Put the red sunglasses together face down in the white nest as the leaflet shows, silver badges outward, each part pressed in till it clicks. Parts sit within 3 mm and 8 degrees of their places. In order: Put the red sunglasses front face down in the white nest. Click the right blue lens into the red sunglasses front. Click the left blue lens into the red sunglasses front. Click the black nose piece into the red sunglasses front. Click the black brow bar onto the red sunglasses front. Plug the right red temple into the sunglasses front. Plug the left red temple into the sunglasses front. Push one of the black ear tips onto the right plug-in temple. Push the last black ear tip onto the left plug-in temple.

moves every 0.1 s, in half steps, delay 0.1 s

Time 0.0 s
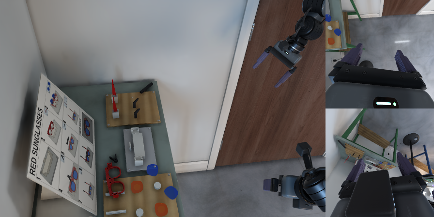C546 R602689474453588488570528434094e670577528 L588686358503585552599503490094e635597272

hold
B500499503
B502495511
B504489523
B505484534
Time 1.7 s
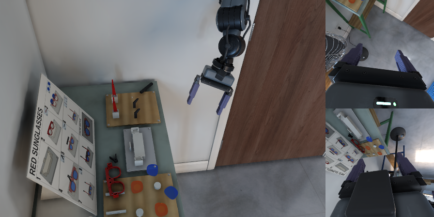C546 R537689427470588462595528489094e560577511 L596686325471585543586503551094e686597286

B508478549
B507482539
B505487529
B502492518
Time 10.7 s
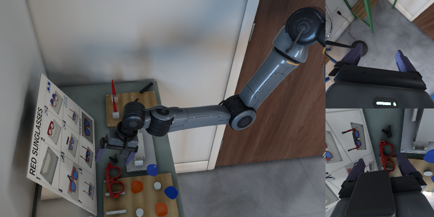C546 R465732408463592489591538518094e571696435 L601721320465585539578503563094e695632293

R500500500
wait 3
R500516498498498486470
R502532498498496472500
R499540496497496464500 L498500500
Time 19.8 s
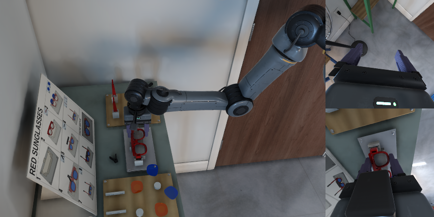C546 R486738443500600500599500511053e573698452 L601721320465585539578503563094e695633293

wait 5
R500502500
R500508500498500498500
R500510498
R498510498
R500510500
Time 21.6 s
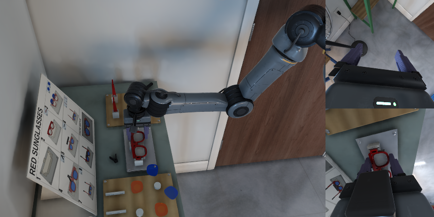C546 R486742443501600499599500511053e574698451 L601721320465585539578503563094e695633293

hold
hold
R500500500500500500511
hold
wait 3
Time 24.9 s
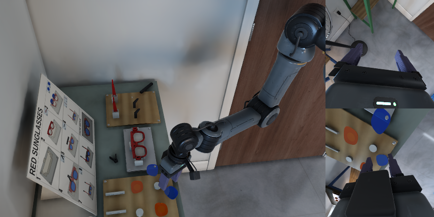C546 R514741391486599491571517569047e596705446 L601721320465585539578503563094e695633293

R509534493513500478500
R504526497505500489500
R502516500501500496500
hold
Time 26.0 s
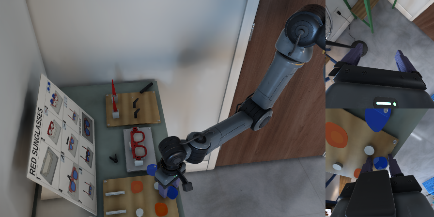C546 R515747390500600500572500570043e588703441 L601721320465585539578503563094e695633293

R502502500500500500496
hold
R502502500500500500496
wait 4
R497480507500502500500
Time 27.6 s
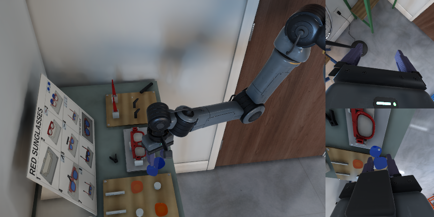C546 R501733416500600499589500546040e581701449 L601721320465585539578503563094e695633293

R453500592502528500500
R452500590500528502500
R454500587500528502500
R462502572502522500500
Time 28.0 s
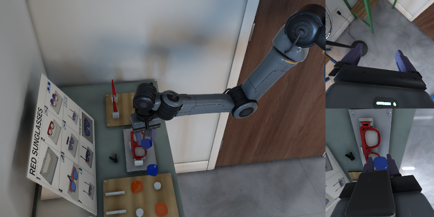C546 R491733437500600499597500526040e575699453 L601721320465585539578503563094e695633293

R471506553502516500500
R486518528500510502500
R497528508
R502520500
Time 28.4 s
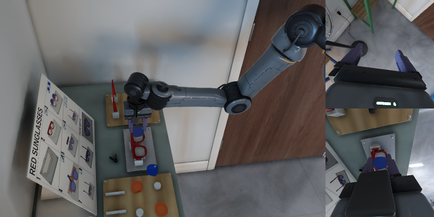C546 R486735446500600499599500515040e573698454 L601721320465585539578503563094e695633293

R500506500
hold
hold
hold
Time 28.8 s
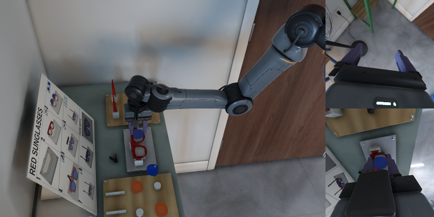C546 R486738447499600500599501515040e574698454 L601721320465585539578503563094e695633293

hold
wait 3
R498506500502498500500
R498512500506498499500
R500514498
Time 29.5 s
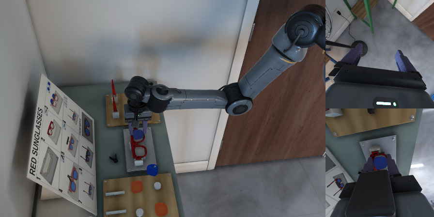C546 R486739447500600501599500516040e573698454 L601721320465585539578503563094e695633293

R500510498502500502510
R500506500500500502507
hold
R500500500
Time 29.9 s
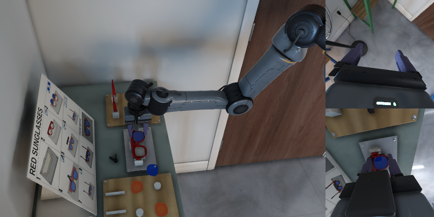C546 R486741446499600502599501516050e574698454 L601721320465585539578503563094e695633293

hold
hold
hold
hold
R500488500
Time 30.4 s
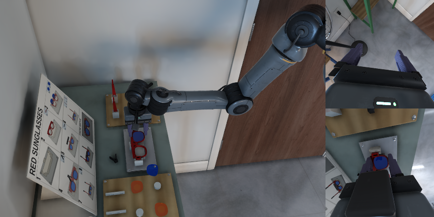C546 R486741446499600502599500516047e574698454 L601721320465585539578503563094e695633293

R502478498500500500462
R502484488498500498500
R505496477493500497500
R503500481
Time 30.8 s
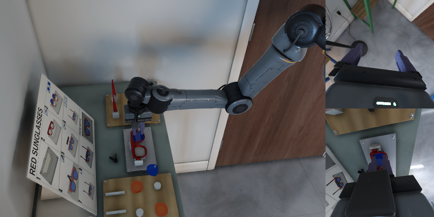C546 R486737444500600500599500516008e573698453 L601721320465585539578503563094e695633293

hold
hold
hold
hold
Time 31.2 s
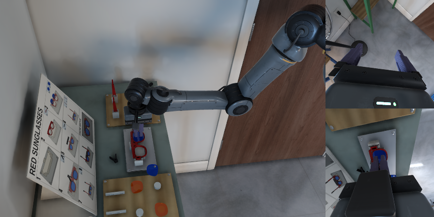C546 R486737443500600500599500516008e573698453 L601721320465585539578503563094e695633293

hold
R500512500
R500520500
R504520499
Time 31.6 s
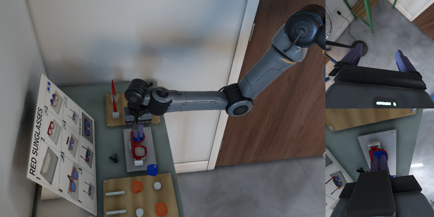C546 R486740443500600500599500516008e574698452 L601721320465585539578503563094e695633293

R502514500
R502510502
R504516501
R504520501
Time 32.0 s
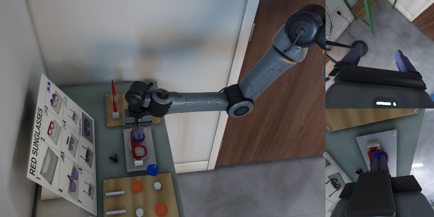C546 R486741443500600499599500516008e574698452 L601721320465585539578503563094e695632293

R506524501
hold
hold
R506500499500500500500
R509478493500502502500
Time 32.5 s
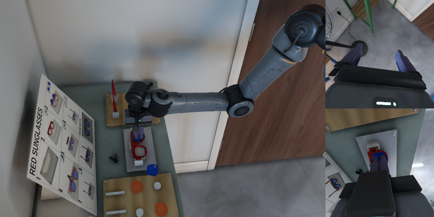C546 R487741443500600499599500516008e575699452 L601721320465585539578503563094e695633293

R514470474497506508500
R519476451494510515539
R534490426491514520500
R540498413487516524500
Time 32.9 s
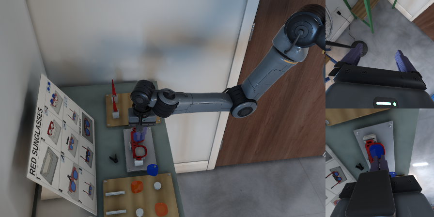C546 R490736435492600497599509510008e582701451 L601721320465585539578503563094e695633293

R540502413488516526500
R535500420489516524500
R526500442492512517500
R517500461495508511500
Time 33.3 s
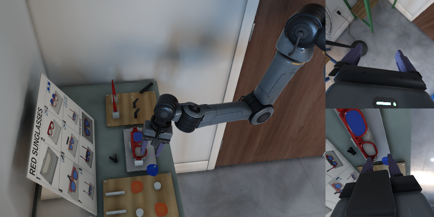C546 R498736418475596491597525498047e593704449 L601721320465585539578503563094e695632293

R507500481497504507500
hold
hold
hold
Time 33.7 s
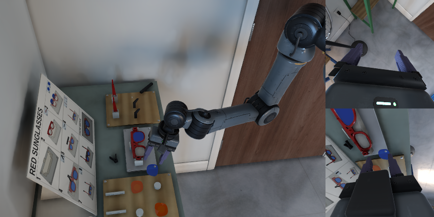C546 R500736413469594489595531494047e597705449 L601721320465585539578503563094e695632293

hold
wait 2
R501514494506500483500
R500530486512500468500
R494534485513502464500
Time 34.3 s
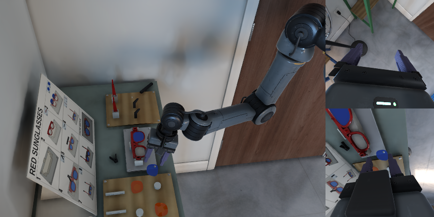C546 R501739412481598494598519495047e589703450 L601721320465585539578503563094e695633293

R498536486513502464500
R503532492509500477500
R501526496505500489500
R504516499
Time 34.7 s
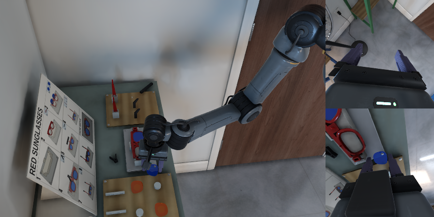C546 R500746410498600501600502495047e580701447 L601721320465585539578503563094e695633293

hold
R500502500
hold
R500500500500500500496
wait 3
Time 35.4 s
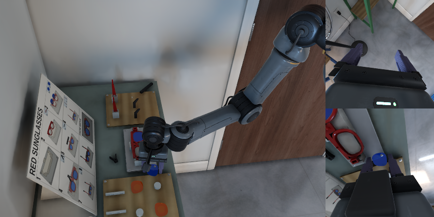C546 R501747410499600501600501495047e580701446 L601721320465585539578503563094e695633293

hold
R500500500500500500496
hold
R500500500500500500496
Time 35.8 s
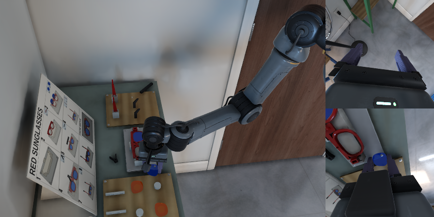C546 R501747410499600501600501495039e580701446 L601721320465585539578503563094e695633293

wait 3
R500500500500500500506
hold
hold
R498488500498492502500
R496474503499482506500
R495474507500466512500
R493480509498452516500
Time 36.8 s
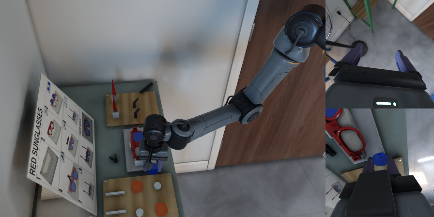C546 R500744410497600500600503501039e580701447 L601721320465585539578503563094e695633293

R495484511499444520500
R493484509501440522500
R494484511505438521500
R492482511507438521500
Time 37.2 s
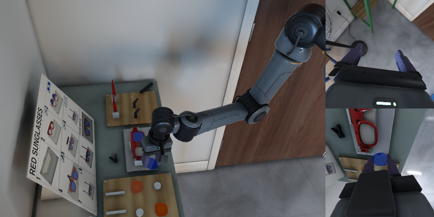C546 R499740412483598496589517542039e588703449 L601721320465585539578503563094e695633293

R492484511509438521500
R493486509513438518500
R493490509516440514500
R492494511518440510500
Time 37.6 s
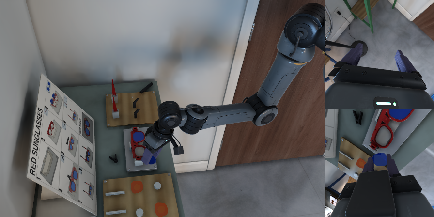C546 R497736415470595491551523583039e597705448 L601721320465585539578503563094e695633293

R492498511519438507500
R491498509519438507500
R492500511521438505500
R494502511521438505500
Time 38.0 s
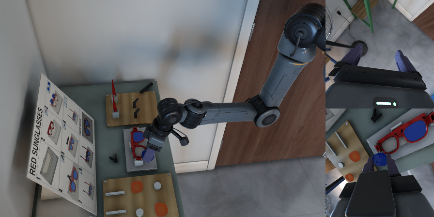C546 R495735417469595491505511599039e597705446 L601721320465585539578503563094e695633293

R492500511521440505500
R494500511523440503500
R492500511522438501500
R491500509520438499500
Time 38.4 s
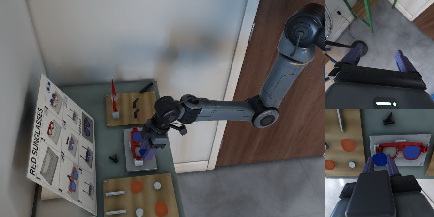C546 R494736420470595492458494591039e594704445 L601721320465585539578503563094e695633293

R491500509520438497500
R492500511520438495500
R492500511519438491500e464490473
R491498509519440489500e457486470
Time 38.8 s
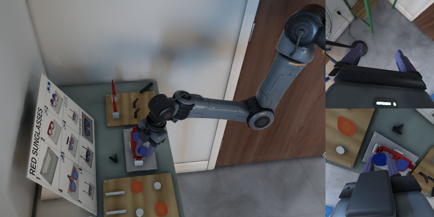C546 R492736422476597494421485559039e588703440 L601721320465585539578503563094e695633293

R491498509518440485500
R494500511517440481500
R494500511515442480500
R493500509516446482500
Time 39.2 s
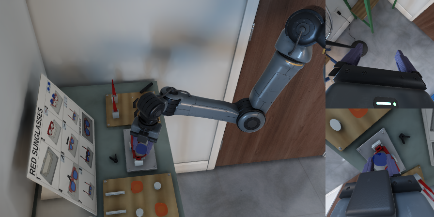C546 R490736424490600499401490514039e578699435 L601721320465585539578503563094e695633293

R495504507512458486500
R497510507507472491500
R499508504503486495500
hold
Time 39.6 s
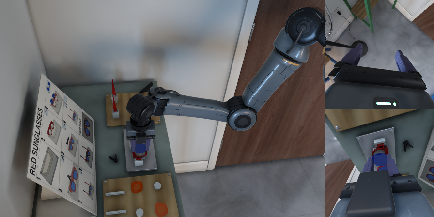C546 R489737426499600505401500485039e572696435 L601721320465585539578503563094e695633293

R500500498
hold
hold
hold
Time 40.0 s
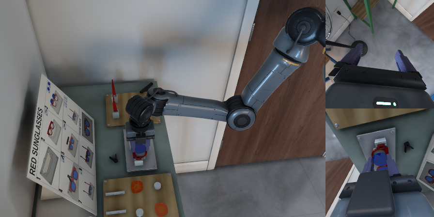C546 R489737426499600505401500485039e572696435 L601721320465585539578503563094e695633293

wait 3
R500506500497502508500
R500512500494504513500
R502516500495502511500
R500512500497502507510
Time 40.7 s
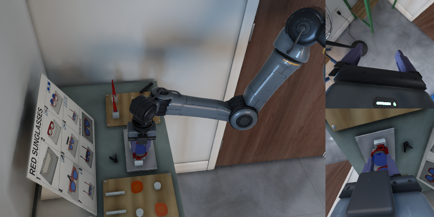C546 R489739426493600503401493487039e576698438 L601721320465585539578503563094e695633293

R498506500498500502508
R500502500500500500500
hold
hold
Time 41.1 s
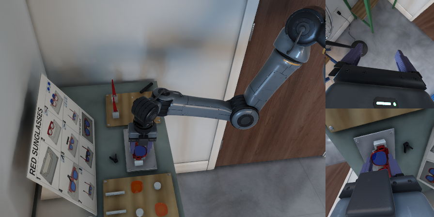C546 R489740426492600502401492487047e577699438 L601721320465585539578503563094e695633293

R500500500
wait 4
R500488500
R500478500500500498462
R498486500497500490500
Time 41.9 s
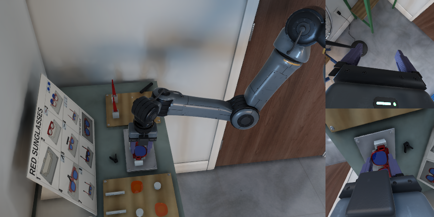C546 R489738426492600502401492487047e576698437 L601721320465585539578503563094e695633293

R498500500496500484500
R500502502498500488500
hold
hold
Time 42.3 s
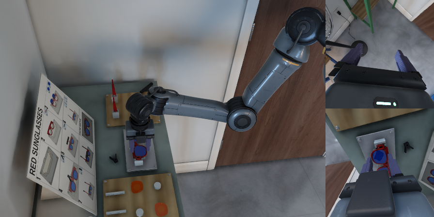C546 R489737426500600500401500487031e573696433 L601721320465585539578503563094e695633293

hold
hold
hold
R500512500
